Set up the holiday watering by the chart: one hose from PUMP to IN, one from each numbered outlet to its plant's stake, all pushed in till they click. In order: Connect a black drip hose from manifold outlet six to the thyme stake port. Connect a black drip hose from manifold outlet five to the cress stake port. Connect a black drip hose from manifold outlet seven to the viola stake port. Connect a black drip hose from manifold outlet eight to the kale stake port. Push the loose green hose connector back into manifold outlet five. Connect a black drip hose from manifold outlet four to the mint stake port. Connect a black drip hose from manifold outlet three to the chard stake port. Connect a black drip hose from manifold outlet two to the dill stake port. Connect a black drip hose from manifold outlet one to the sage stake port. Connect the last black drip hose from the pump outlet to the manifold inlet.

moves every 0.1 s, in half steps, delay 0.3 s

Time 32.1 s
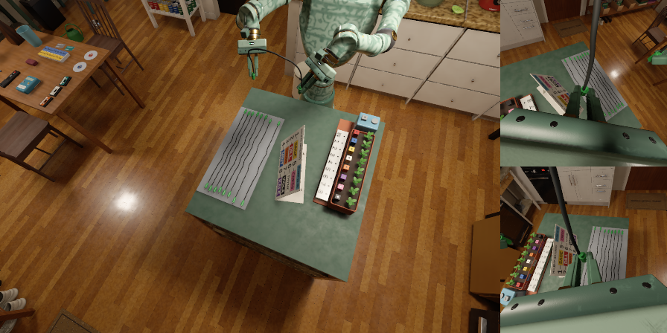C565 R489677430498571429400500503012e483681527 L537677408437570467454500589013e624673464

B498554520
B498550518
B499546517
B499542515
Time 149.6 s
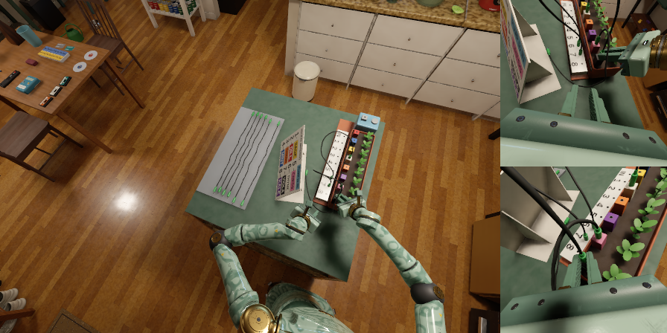C565 R585775334479570569595500530012e631739233 L549759313549571552573500432022e452735276

L500442500
R502494496497500500500 L502432499
R502488493 L502430499
R503472488 L502428499
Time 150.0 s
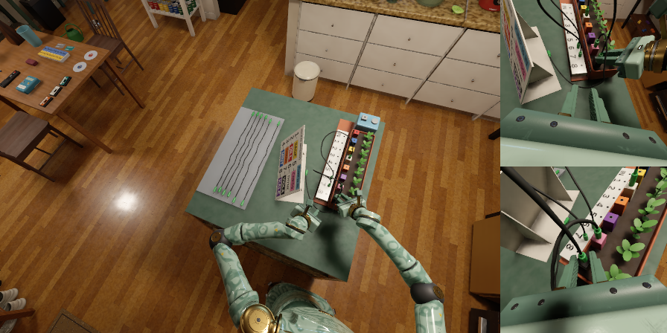C565 R585775334479570569595500530022e631739233 L549755313549571552573499432022e452733277

R505458484 L500426500
R505438486499500498500 L500426500
R503424490 L500428500
R502412493 L500430500
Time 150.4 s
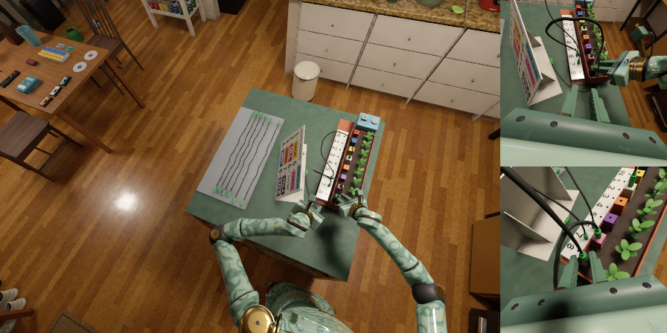C565 R586773333479570568595500530022e633738233 L549740313549571552573500432022e454725280

R504406492 L499432498
R504402492 L500444497
R503402490 L502460499
R503402488 L500478500
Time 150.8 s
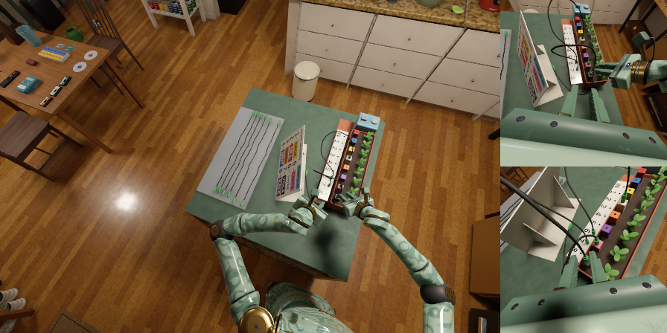C565 R587757331479571568596500530022e636731233 L549725313549571552573500432022e457717283

R503404488
R505406489
R505414489499502498500
R503434490 L500498500
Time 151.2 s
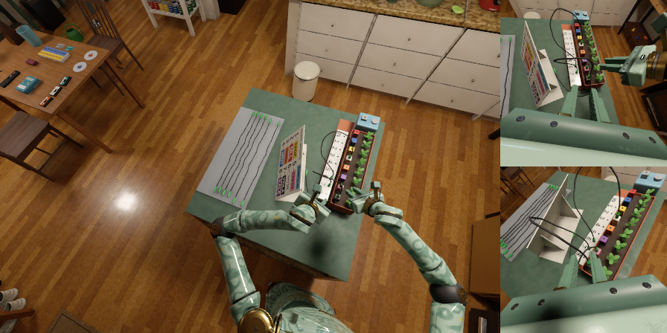C565 R587737329479571568595500530022e638721235 L549716313548571551573500432022e458711284

R501456494
R500478497
hold
hold
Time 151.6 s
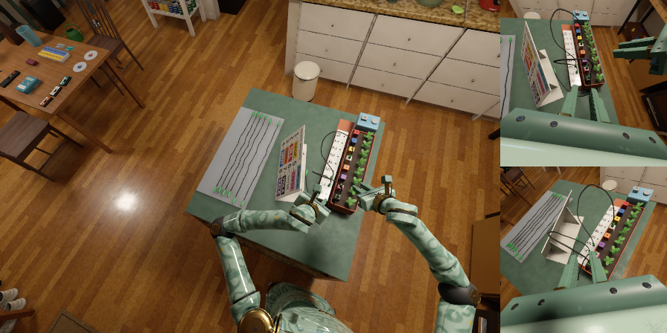C565 R588719326480571568596500529022e638710236 L549716313548571552573500432022e458711284

hold
B500501500
B500503500
L499500498 B500507500
B499512499
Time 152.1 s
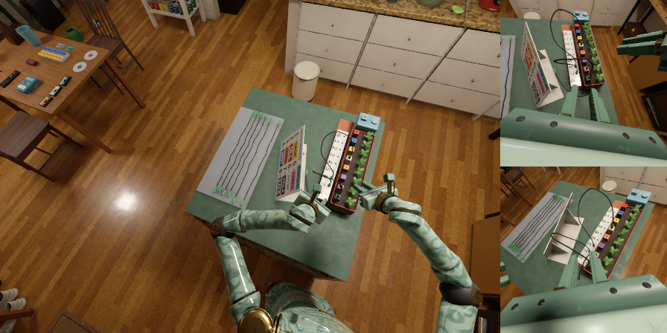C565 R588716326480571568596500529022e638708236 L549716313548571552573500432022e458711284

B499516498
B499519498
B499523499
B499527498
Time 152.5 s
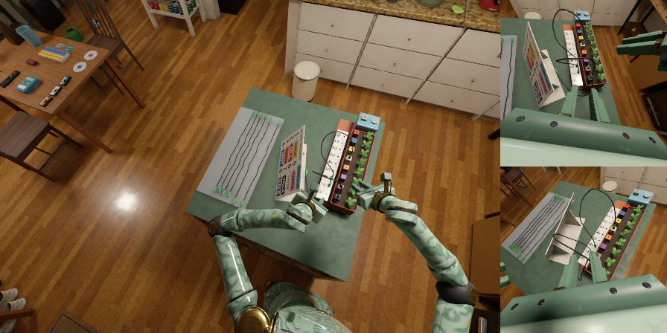C565 R585716327480571568596500529022e635708237 L546716314549571551573500432022e456711285

B499530498
B498534497
B498537497
B498540497
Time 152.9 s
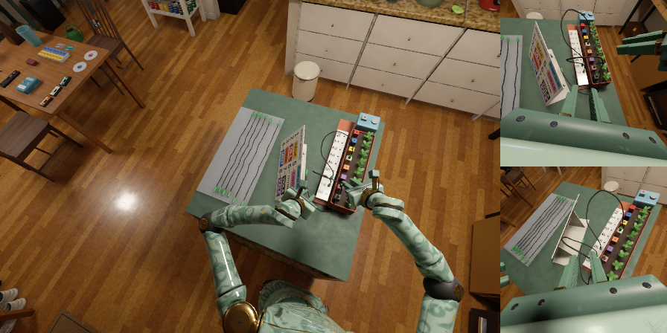C565 R576716330480571568596500528022e627708240 L537716318549571551573500431022e447711289

B498543497
B498547496
B498549496
B497551496
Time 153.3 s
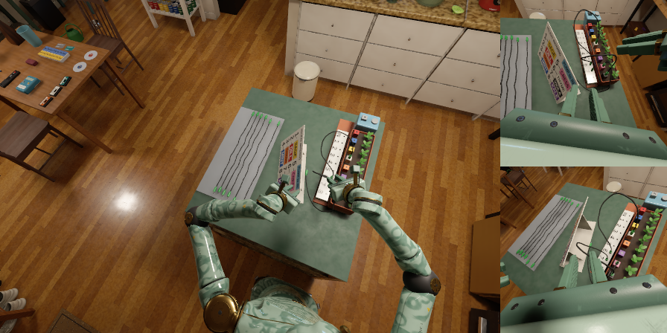C565 R562716335481571568596500528022e613708244 L523716323549571551572500431022e433711294

B497553496
R499498498 B497555496
B498557496
B498558496
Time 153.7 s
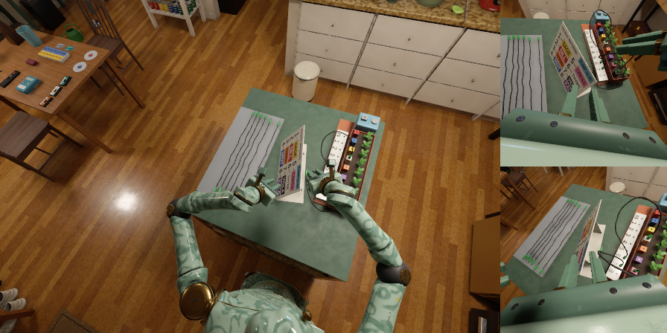C565 R544716341481571568596500526022e594708249 L504716330550571550571500430022e415711302

B497559496
B497560496
B497560495
B497560495
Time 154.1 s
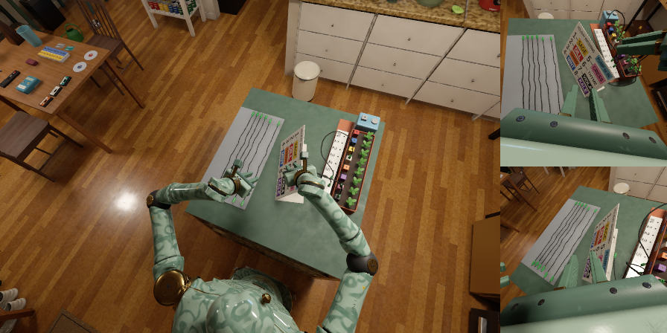C565 R523716349482571568597500525022e572708257 L483716338550571550570500429022e394711311

B497561495
B497561495
B497560496
B497559496
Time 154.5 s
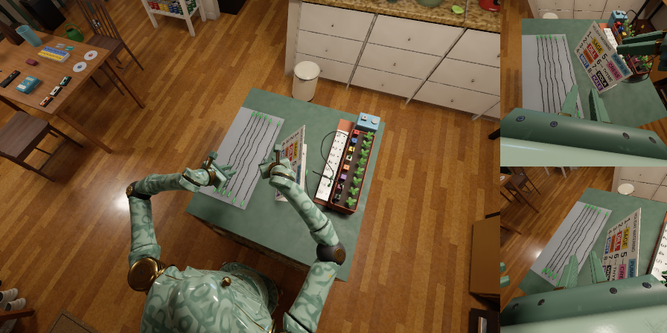C565 R501716357483571569597500524022e549708264 L461716347551571549569500428022e372711321

B498558496
B498557496
B497556496
B497554496
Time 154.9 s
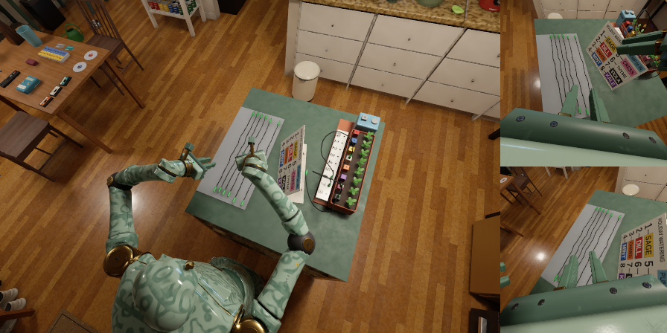C565 R482716365484571569597500523022e526708272 L442716355552571548569500427022e350711331

B498551496
B498549496
B498547496
B498544496
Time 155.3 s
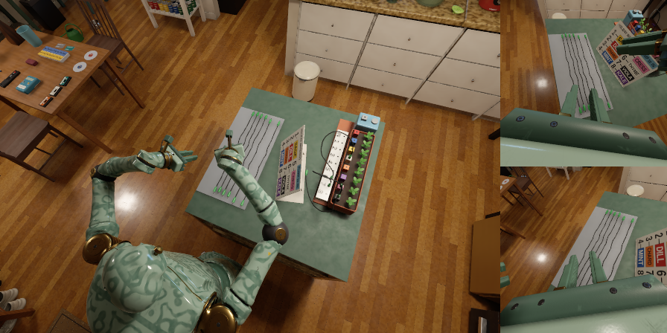C565 R459716374485571569598500522022e505708280 L419716364552571548568499426022e329711341

B498541497
B498538497
B498534498
B499531498
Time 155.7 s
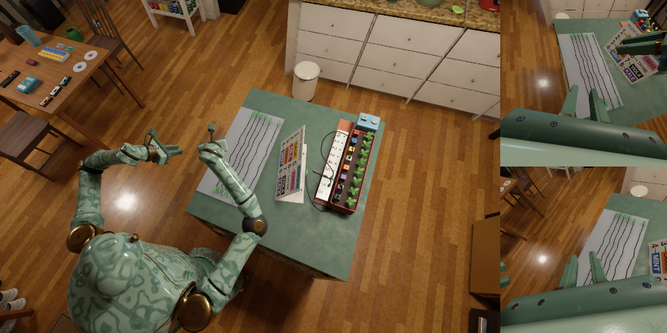C565 R445716381486571569598500520022e487708287 L405716371553571547567499426022e312711350

B499528498
B499524498
B499520498
B499516499
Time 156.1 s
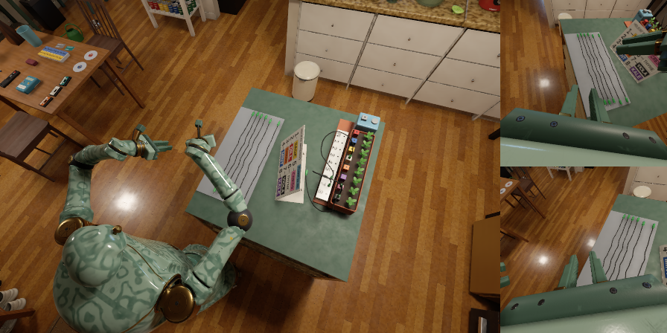C565 R431716387486571569598500520022e474708292 L391716378553571547566500425022e299711356

B499512499
B499508499
B500505500
B500504497
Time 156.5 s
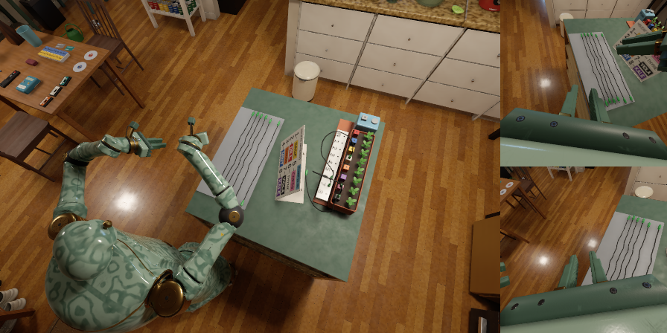C565 R424716390486571569598500519022e466708295 L384716381553571546566499425022e292711360

B500508488
B499516475
B499525463
B499533453
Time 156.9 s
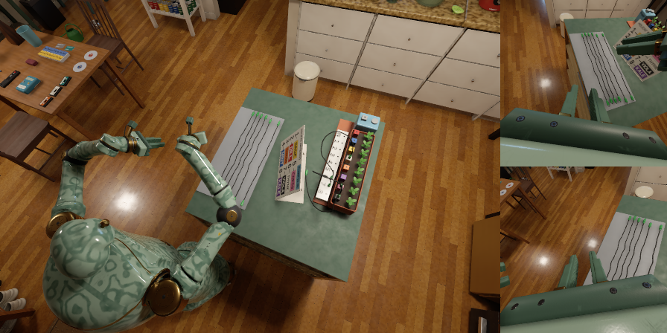C565 R424716390487571569598500518022e463708296 L383716381554571546565500424022e290711362

B499540443
B500545434
B500549428
B500552425
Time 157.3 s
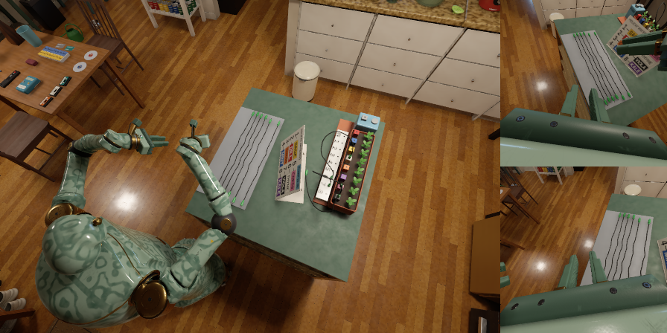C565 R429716386495571570600500507022e459708289 L388716383559571539556500417022e293711372

B500554423
B500554423
B500552425
B500548430
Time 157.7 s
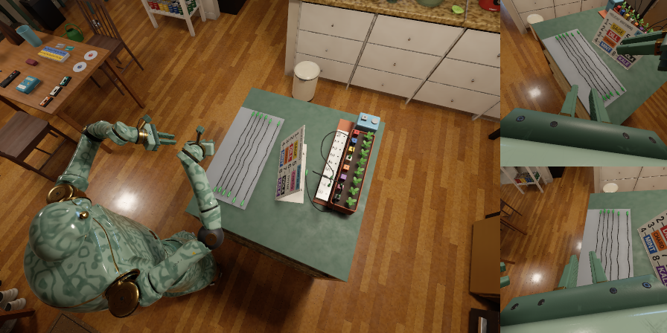C565 R438716380508571570599500488022e448708278 L397716384565571528540500408022e302711393

B500543437
B500538446
B499531456
B499523467
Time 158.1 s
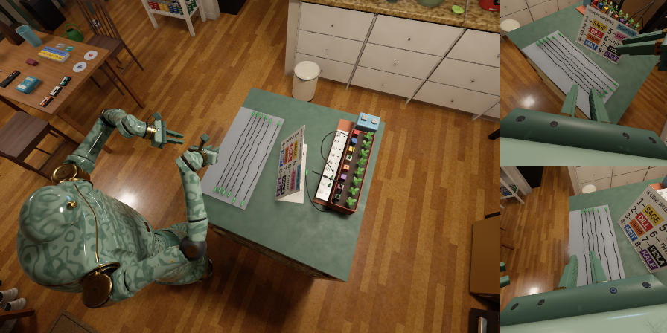C565 R446716370525571566594500465022e433708269 L407716383570571511517500401022e316711413

B499514479
B500506491
B500506493
B501513485
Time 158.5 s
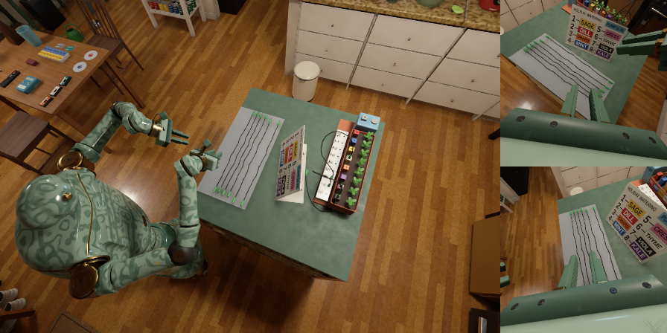C565 R450716364532571563589500454022e424708265 L413716382571571503505499400022e327711424

B501522474
B502530464
B503538455
B503545447
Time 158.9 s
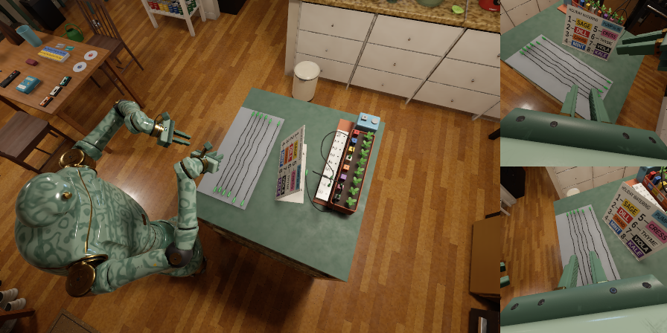C565 R451716362535571561587500451022e421708264 L415716381571571501501500400022e330711427

B504550440
B505554435
B505557433
B505557432
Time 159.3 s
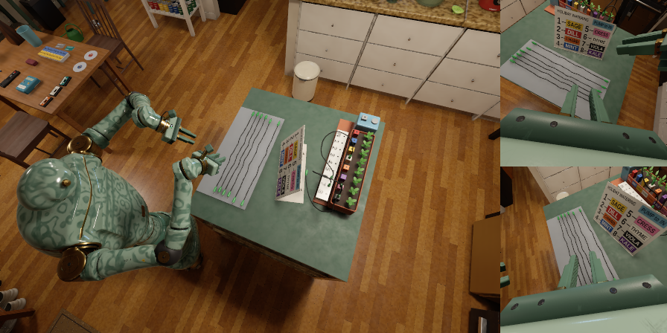C565 R453716359542571557581500441022e411708265 L420716382570571492489500401022e342711438

B505557432
B505555435
B504551439
B504546446
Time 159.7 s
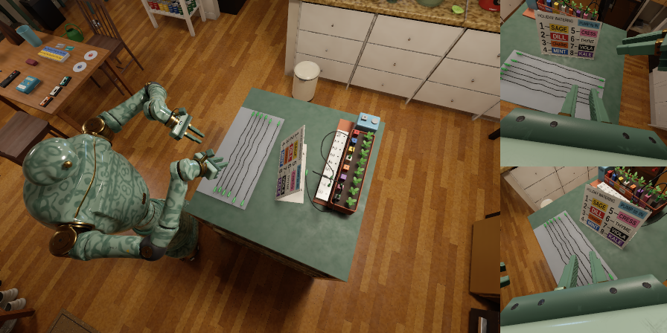C565 R457716352553571546566500425022e397708269 L429716382567571477468500405022e363711452

B503540453
B502532462
B501524472
B501515483
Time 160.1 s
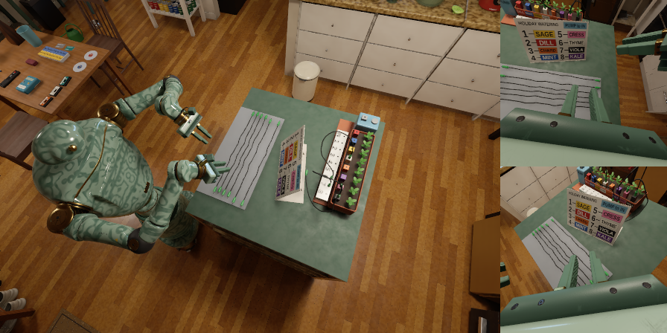C565 R459716346560571537552500415022e385708275 L437716381562571466452500412022e384711461

B500506492
B499504498
B498508499
B497514497
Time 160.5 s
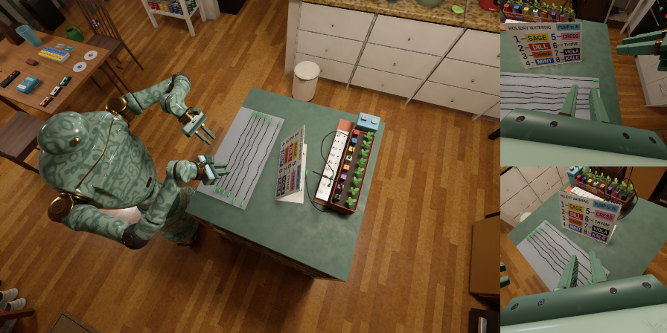C565 R459716344563571532545500411022e380708278 L440716380559571461446499416022e395711464

B497520495
B496525493
B494530492
B493535490
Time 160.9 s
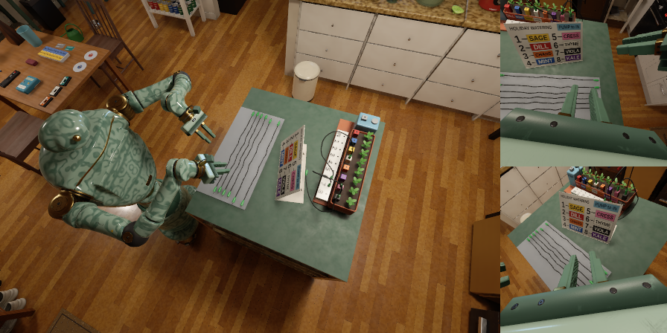C565 R459716345563571532545500411022e379708281 L440716382559571461445500416022e396711466

B493540489
B492544489
B492547488
B491550486
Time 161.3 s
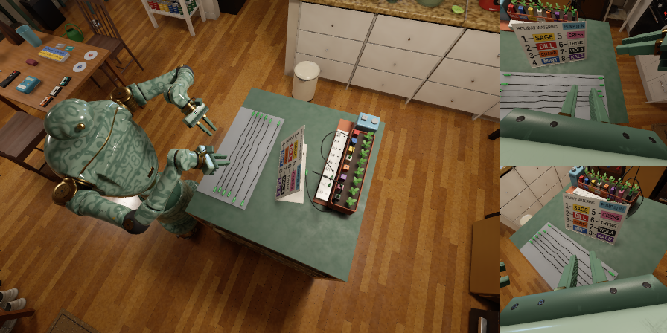C565 R459716356564571530542500409022e377708292 L440716393558571459443500418022e398711477

B491552486
B491553486
B491554486
B490555485
